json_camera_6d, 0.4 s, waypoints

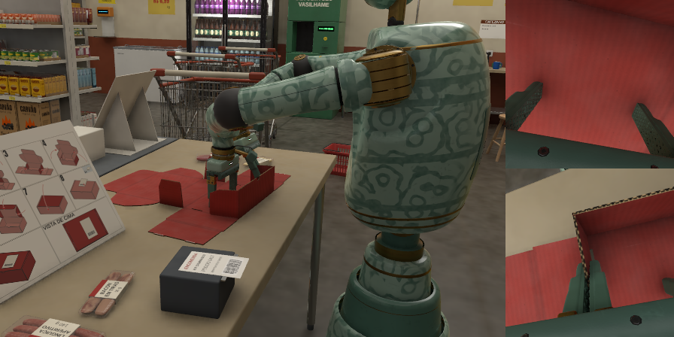R 15 14 1482, 41 91 7, -42 26 -87, 3. L -86 84 1372, -3 96 29, -43 26 -87, 110. Base. Camera 502, 2 -96 -29
{"right": {"position": [0.015, 0.014, 1.482], "rotation": [0.808, -0.331, -0.488, -0.421, 0.256, -0.870], "gripper": 0.003}, "left": {"position": [-0.086, 0.084, 1.372], "rotation": [0.903, 0.149, -0.403, -0.429, 0.255, -0.867], "gripper": 0.110}, "base": [0.000, 0.000, 0.000]}

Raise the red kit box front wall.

{"right": {"position": [0.013, 0.019, 1.483], "rotation": [0.809, -0.315, -0.496, -0.433, 0.251, -0.866], "gripper": 0.003}, "left": {"position": [-0.115, 0.075, 1.339], "rotation": [0.900, 0.151, -0.409, -0.435, 0.252, -0.864], "gripper": 0.110}, "base": [0.000, 0.000, 0.000]}
